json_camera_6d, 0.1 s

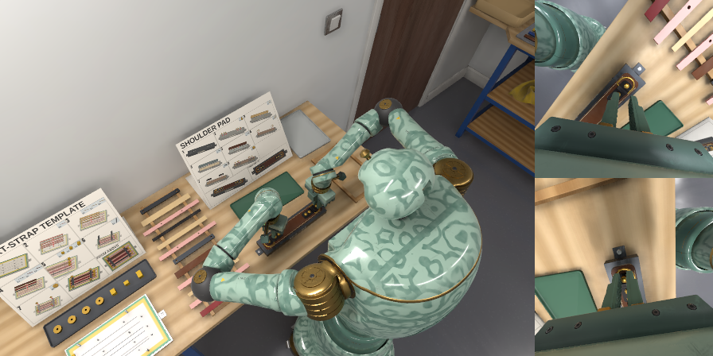R 189 97 1395, 2 55 83, 61 65 -45, 11. L 10 191 1284, 3 56 83, -92 -30 24, 18. Base. Camera 1277, -3 -55 -84
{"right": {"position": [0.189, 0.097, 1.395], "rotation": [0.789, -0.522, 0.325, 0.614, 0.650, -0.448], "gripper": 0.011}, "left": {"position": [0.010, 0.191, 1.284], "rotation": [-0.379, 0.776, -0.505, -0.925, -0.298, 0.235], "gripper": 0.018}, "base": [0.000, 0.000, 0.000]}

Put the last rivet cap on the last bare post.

{"right": {"position": [0.187, 0.099, 1.396], "rotation": [0.790, -0.521, 0.324, 0.613, 0.651, -0.448], "gripper": 0.001}, "left": {"position": [0.010, 0.191, 1.284], "rotation": [-0.379, 0.776, -0.505, -0.925, -0.298, 0.235], "gripper": 0.018}, "base": [0.000, 0.000, 0.000]}
